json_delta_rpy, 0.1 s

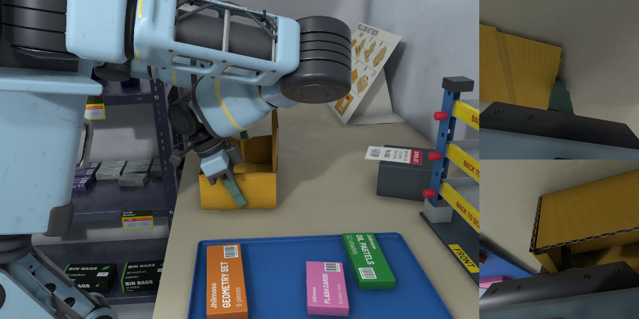R 359 -148 26, 33 -25 -91, 60 80 0, 9. L 597 180 14, 17 -8 -98, 63 78 4, 0. Base. Camera -72 -806 454, 50 77 -40, 82 -56 -5

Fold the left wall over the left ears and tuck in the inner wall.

{"right": {"grip": 0.05}, "left": {"position": {"x": -0.6, "y": 0.1, "z": 1.0}, "rotation": {"roll": -2.7, "pitch": -1.4, "yaw": 1.3}}}
